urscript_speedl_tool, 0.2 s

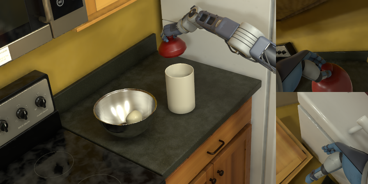R 455 628 1804, -97 -13 22, 24 -9 97, 81, tips 13 -10 103, 18 89 104, 3 90 105, -11 90 102. L 49 902 1871, -8 80 59, 99 12 -3, 22, tips 13 -21 104, 17 -56 105, 2 -55 106, -10 -51 102. Camera 1163, -6 53 84, 99 10 0

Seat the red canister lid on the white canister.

speedl(in_tool([0.000, 0.000, 0.000, 0.00, 0.00, 0.00]), a=5) # right
rq_move(0) # right
set_thumb([0.000, 0.000, 0.000]) # right
set_index([0.000, 0.000, 0.000]) # right
set_middle([0.000, 0.000, 0.000]) # right
set_ring([0.000, 0.000, 0.000]) # right
speedl(in_tool([-0.078, 0.011, -0.237, 0.04, 0.15, -0.05]), a=5) # left
rq_move(231) # left
set_thumb([0.000, 0.000, 0.000]) # left
set_index([0.000, 0.000, 0.000]) # left
set_middle([0.000, 0.000, 0.000]) # left
set_ring([0.000, 0.000, 0.000]) # left
